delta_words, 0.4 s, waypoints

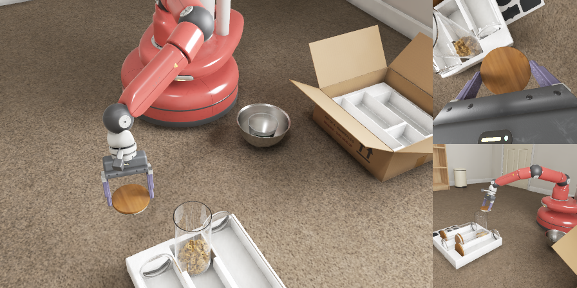R -202 926 795, 10 93 -36, -96 0 -27, 101. Camera 1138, 2 67 74, 100 -3 0

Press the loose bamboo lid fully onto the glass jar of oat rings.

R right 92 up 63 near 38 tipaway 0 close 10
